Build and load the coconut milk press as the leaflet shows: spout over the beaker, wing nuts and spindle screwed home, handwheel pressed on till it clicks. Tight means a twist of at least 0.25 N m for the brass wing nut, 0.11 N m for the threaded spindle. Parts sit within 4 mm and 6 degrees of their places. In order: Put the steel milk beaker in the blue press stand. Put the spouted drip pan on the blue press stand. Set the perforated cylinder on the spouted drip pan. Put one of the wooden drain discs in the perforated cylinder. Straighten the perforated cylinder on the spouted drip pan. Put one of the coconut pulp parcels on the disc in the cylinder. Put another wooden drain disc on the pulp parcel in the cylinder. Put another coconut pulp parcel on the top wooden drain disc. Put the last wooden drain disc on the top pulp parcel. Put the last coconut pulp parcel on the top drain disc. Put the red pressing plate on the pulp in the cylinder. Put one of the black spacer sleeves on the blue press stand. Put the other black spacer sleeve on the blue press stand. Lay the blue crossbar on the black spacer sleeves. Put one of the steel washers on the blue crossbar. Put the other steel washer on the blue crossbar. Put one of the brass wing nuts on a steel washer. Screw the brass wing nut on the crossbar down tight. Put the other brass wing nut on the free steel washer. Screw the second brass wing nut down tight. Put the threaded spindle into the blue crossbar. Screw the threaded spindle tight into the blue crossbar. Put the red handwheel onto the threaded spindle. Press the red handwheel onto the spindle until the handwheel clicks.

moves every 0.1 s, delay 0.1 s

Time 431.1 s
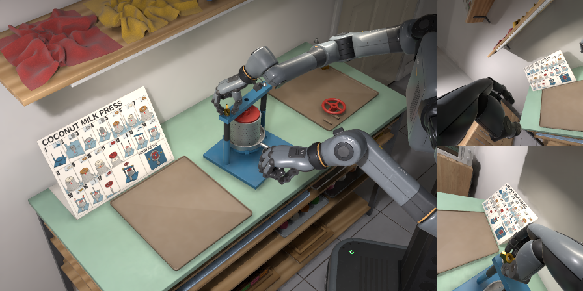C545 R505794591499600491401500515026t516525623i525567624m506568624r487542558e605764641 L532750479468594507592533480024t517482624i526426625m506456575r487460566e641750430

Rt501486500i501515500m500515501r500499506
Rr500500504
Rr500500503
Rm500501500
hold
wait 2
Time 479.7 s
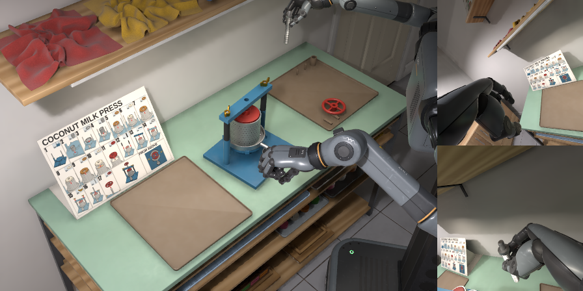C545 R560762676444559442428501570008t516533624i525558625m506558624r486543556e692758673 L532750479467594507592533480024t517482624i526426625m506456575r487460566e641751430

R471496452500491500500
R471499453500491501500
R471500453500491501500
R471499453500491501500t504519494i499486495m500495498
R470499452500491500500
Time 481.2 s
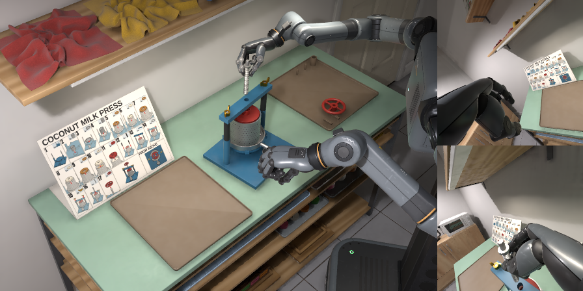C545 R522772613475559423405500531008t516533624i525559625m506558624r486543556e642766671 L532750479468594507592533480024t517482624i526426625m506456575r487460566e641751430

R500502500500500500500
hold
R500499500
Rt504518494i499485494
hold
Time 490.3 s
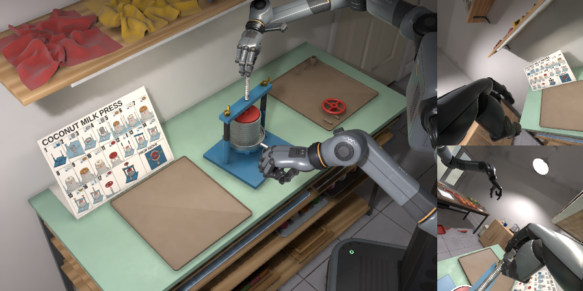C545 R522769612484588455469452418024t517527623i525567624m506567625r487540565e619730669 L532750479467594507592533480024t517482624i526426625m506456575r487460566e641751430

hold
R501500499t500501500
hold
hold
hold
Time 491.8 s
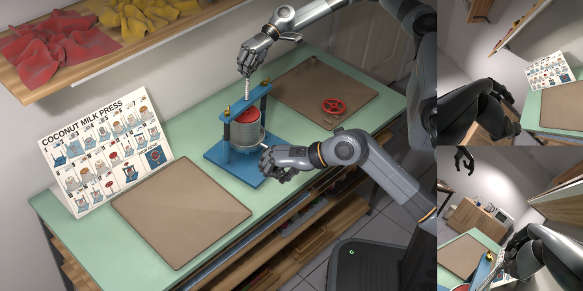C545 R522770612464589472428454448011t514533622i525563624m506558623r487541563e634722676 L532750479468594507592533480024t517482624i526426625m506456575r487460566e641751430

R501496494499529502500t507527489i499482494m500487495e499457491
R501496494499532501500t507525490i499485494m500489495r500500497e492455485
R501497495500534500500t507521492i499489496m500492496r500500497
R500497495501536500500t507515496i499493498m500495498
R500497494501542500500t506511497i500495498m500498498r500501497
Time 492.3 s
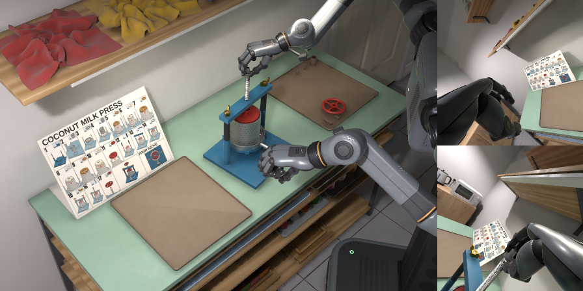C545 R522771612455589493411454491012t514531623i525562624m506557623r487541559e631705671 L532750479468594507592533480024t517482624i526426625m506456575r487460566e641751430

R499498494501547500500t506509498i500496499m500499499e452484458
R498498494501552501500t505508498i500497499m500500499e444490444
R497498494502555501500i500495499m500499500r500501499e443501436
R498498493502540500500t501504499i500498499r500501500e461506452
R498498495501519500500t500501500i500501500m500501500r500500501e482503475
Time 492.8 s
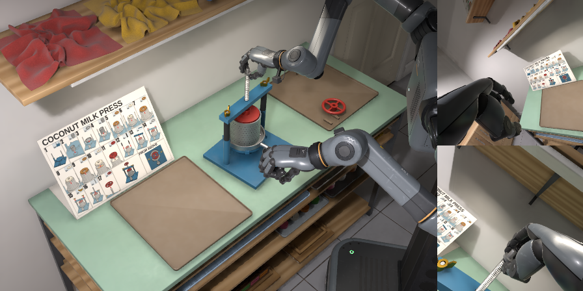C545 R523771612468589532436454562015t516529623i525563625m506559624r487542557e607700649 L532750479467594507592533481024t517482624i526426625m506456575r487460566e641751430

R499498499500488501500t500499500i500501500r500499501e509496511
R500498502500461501500t500499500i500502500m500500499
R502499503500447501500t500499500i500503500m500500499
R503501503499445500500t500498499i500504500m500502499e558516560
R503501504499449500500i500502500m500502499e555530552 L499500502
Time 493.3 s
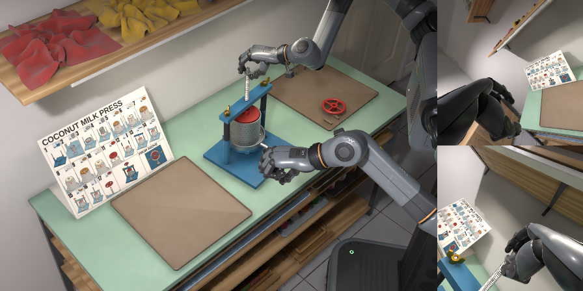C545 R522770610455589508413454518022t516526623i525566624m506562624r487541558e621702664 L532750479467594507592533480024t517482624i526426625m506456575r487460566e641751430

R501500505500452501500m500502499e545531538
R499500504500455501500e529531524
R499501503500455500500t501500501m500503501r500499503
R500501505500456499500t501501501m500503501r500499504
R499501506499455499500
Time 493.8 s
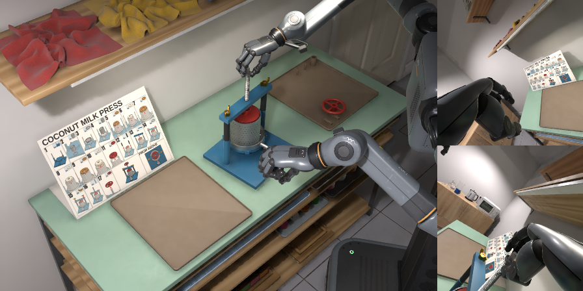C545 R522770610461589475425454453025t516524623i525567624m506565623r487541559e634716675 L532750479467594507592533480024t517482624i526426625m506456575r487460566e641751430

R496500504498454500500i500501500r500500504
R496500501498457500500t501504500i500497500m500498501r500500506 L500500499
R498499500499472500500t501505500i500496500m500496501r500500505
R499499499500486500500t500505500
R501498499500494500500t500501500m500499500
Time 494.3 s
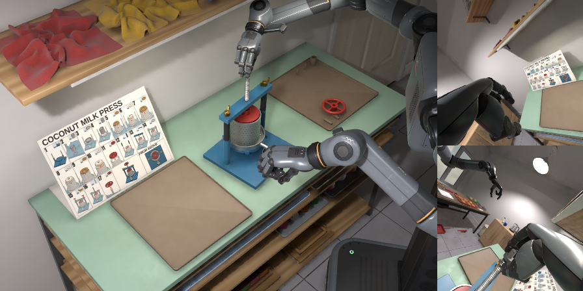C545 R522770611485588455470453417020t517528624i525565625m506564625r487540567e619729669 L531750479468594507592533480024t517482624i526426625m506456575r487460566e641751430

R502499500500500500500t501515496i500494498m500494497r500500499
R501501500500519500500t503529489i499487496m500488494r500500497
R502501498500538500500t505536484i499483494m500484492
R503499497500543500500t505533485i499483493m500488494r500500497
R502499497500539500500t505532486i498481493m500486494r500500497 L500500499
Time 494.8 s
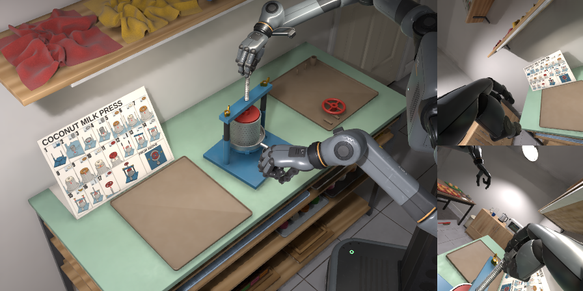C545 R522771612469589465439454435013t516533622i525563624m506560623r487540564e631725675 L532750479467594507592533480024t517482624i526426625m506456575r487460566e641751430

R501499496499535501500t505529487i499482493m500487494r500500497
R500497494499535502500t505527489i499483494m500488495r500500497e504461495
R500498494499539501500t504524491i499487496m500490496r500500497e491460487
R499499495500542500500t505521493i499490497m500492497e479469482
R499499495501544499500t505519494i499491497m500494497r500501497e466480475
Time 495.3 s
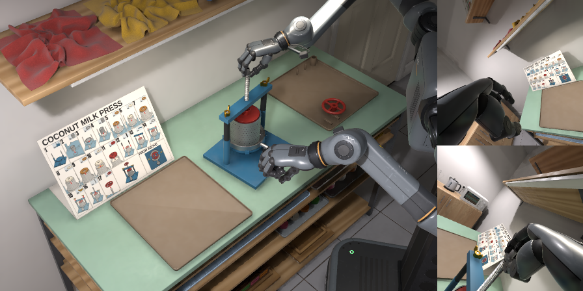C545 R523771611454589492412454490013t514531623i525562624m506560624r487540559e630708672 L532750479467594507592533480024t517482624i526426625m506456575r487460566e641750430

R499499495501547499500t505516496i499493498m500495498e455487467
R498500496502549500500t505513496i499494498m500496498e446491455
R496500496502553500500m500497498r500501499e441498443
R497500495502549500500t502508498i500496499m500498499e448501440
R498500495502529499500t500502500i500499500m500500501r500500501e471500460
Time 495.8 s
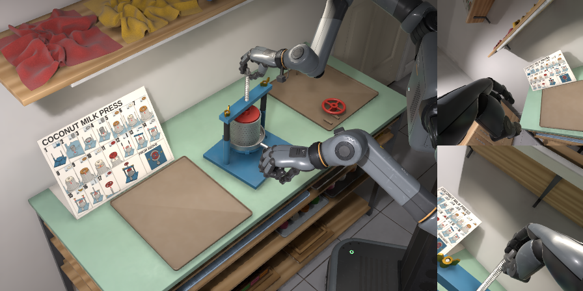C545 R523771611467589532436454562015t516530623i525563624m506560624r487542557e605705649 L532750479467594507592533481024t517482624i526426625m506456575r487460566e641750430

R499499498501512500500t499499500i500501500m500501500r500499501 L499500501
R500499500500504500500t500498500i500501500
Rt501498500i500502500m500501499
R499500498t500498500i500502500m500502500
Rt500496500i500504500m500504500
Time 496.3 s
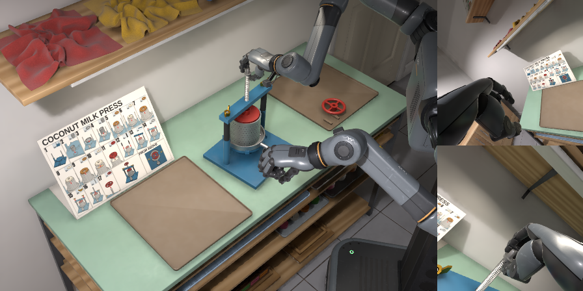C545 R523771611471589536443454568020t515528623i525566625m506563624r487541558e601705644 L532750479467594507592533480024t517482624i526426625m506456575r487460566e641750430

Rt500497500i500503500
Ri500501500m500503500 L501500500
Rm500501500
R500499501t501500500m500502500r500499504
Rr500499506 L500500500
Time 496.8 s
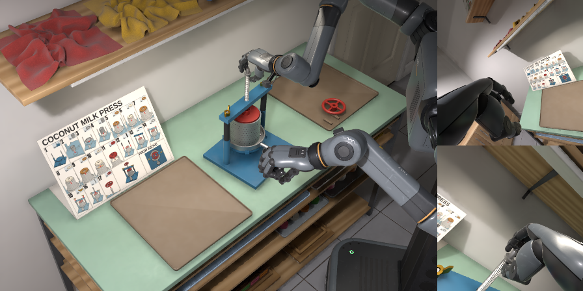C545 R523771611471589536443454568026t515525623i525568625m506566624r487541558e601705644 L532750479467594507592533480024t517482624i526426625m506456575r487460566e641751430

Rt501500500
Rr500500505
Rt501500500
hold
Rr500500501
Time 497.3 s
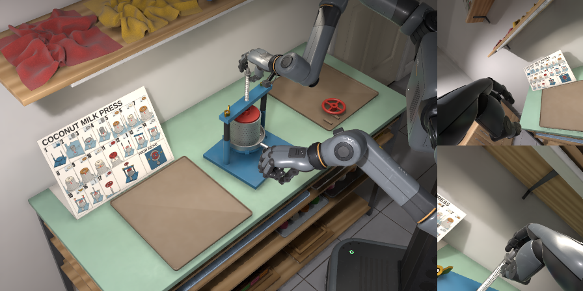C545 R522771611471589536443454568026t517525623i525568625m506568624r487540567e601705644 L532750479467594507592533480024t517482624i526426625m506456575r487460566e641751430

hold
Rr500500501
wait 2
R501499503500476501500
R501499504499453501500e546491555
R505499505499446501500e558497560
R505500505499447501500e559515555
R503501504500450500500e553525545
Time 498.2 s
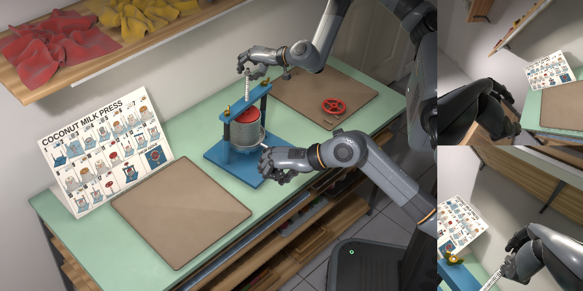C545 R522770611455589511414454523027t517525623i525568625m506568624r487540567e623705666 L532750479467594507592533480024t517482624i526426625m506456575r487460566e641751430

R499500503500454501500e539523529
R498500502499455501500
R499502503500456499500
R500502506500458499500t500502500
R499501507499457499500
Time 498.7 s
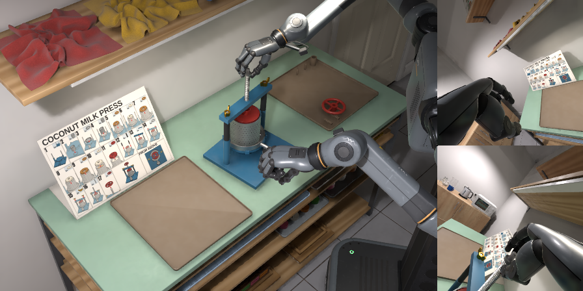C545 R522770610461589474426453452027t517524623i525568625m506568624r487540567e633722676 L532750479467594507592533480024t517482624i526426625m506456575r487460566e641751430

R497500505499454500500
R496499501499456501500t500502500i500497500m500497500e455515475
R497499499499471500500t500504500i500495500m500496500
R499498499499486500500i500495500m500496500
R502499500500494500500t500501500i500496500m500496500
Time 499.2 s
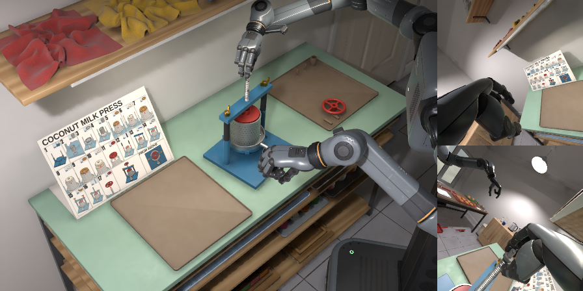C545 R521771611486588454471452417021t517527623i525564625m506565624r487540567e618730668 L531750479468594507592533481024t517482624i526426625m506456575r487460566e641751430

R502499501500500500500t501508498i500496499m500497499r500500499
R502500500500518500500t503523492i499489496m500491496r500500497
R502500499500537500500t504532487i499484494m500487494
R504499498500542500500t503526490i499486495m500491496r500500497
R503498498500538500500t504526490i499483494m500491496r500500497
